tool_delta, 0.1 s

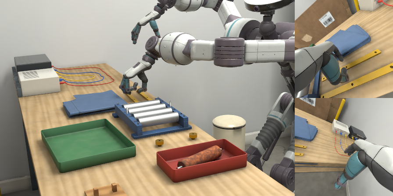R -16 340 2267, 0 100 0, -100 0 10, 119, tips 21 -14 152, 30 130 154, 6 130 155. L -85 539 1881, 0 100 -1, 94 0 35, 16, tips 24 -33 133, 26 -84 135, 8 -54 93. Base. Camera 575, -1 29 96, 100 4 0

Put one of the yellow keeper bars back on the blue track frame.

R500500500t500500500 L500499503500500501501t500501500i500500500m500500500 B500500500
